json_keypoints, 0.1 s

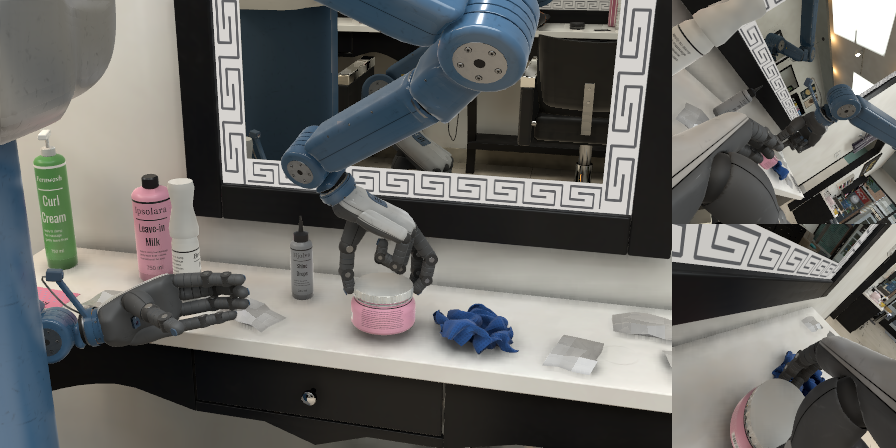R 415 -483 93, 0 0 -100, 36 -93 0, 98, tips 21 8 177, 33 126 178, 8 128 178, -14 61 80, -31 60 72. L 203 -237 118, -26 -96 13, -97 25 -6, 136, tips 21 16 175, 30 -148 177, 5 -149 178, -18 -150 173, -39 -144 147. Camera -983 -801 746, 90 26 -35, 27 -96 -1
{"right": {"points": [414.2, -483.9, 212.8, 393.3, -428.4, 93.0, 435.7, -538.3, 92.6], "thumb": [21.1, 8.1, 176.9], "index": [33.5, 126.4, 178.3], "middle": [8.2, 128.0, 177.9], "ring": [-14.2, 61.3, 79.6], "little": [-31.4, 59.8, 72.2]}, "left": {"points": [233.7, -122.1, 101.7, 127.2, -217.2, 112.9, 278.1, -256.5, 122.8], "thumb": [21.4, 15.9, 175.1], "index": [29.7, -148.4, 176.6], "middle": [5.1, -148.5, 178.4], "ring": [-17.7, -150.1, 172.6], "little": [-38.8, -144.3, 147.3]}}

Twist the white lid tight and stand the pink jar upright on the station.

{"right": {"points": [414.5, -484.1, 207.5, 396.3, -435.5, 87.6, 433.4, -531.6, 87.3], "thumb": [21.9, 39.0, 175.0], "index": [32.1, 110.1, 178.3], "middle": [8.3, 113.6, 176.7], "ring": [-14.6, 60.8, 79.7], "little": [-30.7, 59.4, 72.2]}, "left": {"points": [233.8, -122.1, 101.6, 127.3, -217.2, 112.9, 278.3, -256.6, 122.8], "thumb": [21.4, 16.6, 175.0], "index": [29.7, -148.9, 176.5], "middle": [5.1, -148.7, 178.4], "ring": [-17.6, -150.3, 172.6], "little": [-39.4, -146.9, 145.8]}}
